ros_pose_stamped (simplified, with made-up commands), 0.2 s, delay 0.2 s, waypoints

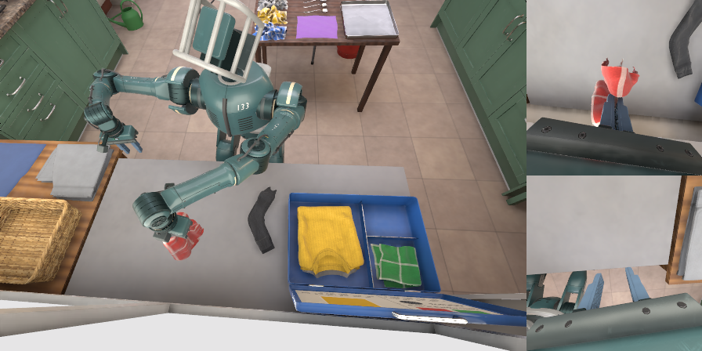R 306 -362 958, 0 0 -100, 33 -94 0, 40. L 579 -11 1038, 1 -9 -100, -1 100 -10, 2. Base. Camera 674 310 1725, -43 -16 -89, -25 97 -5
right_pose: {position: {x: 0.3060, y: -0.3619, z: 0.9584}, orientation: {x: 0.986, y: 0.169, z: 0.000, w: 0.002}}
right_gripper: {position: 0.0399}
left_pose: {position: {x: 0.5785, y: -0.0113, z: 1.0376}, orientation: {x: -0.005, y: 0.999, z: -0.048, w: 0.007}}
left_gripper: {position: 0.0023}
base: {forward: 0.0000, left: 0.0000, turn_left: 0.000}

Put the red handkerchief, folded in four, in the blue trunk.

right_pose: {position: {x: 0.3060, y: -0.3617, z: 0.9585}, orientation: {x: 0.987, y: 0.162, z: 0.000, w: 0.002}}
left_pose: {position: {x: 0.5779, y: -0.0115, z: 1.0377}, orientation: {x: -0.005, y: 0.999, z: -0.048, w: 0.007}}
left_gripper: {position: 0.0000}
base: {forward: -0.0068, left: 0.0625, turn_left: 0.028}
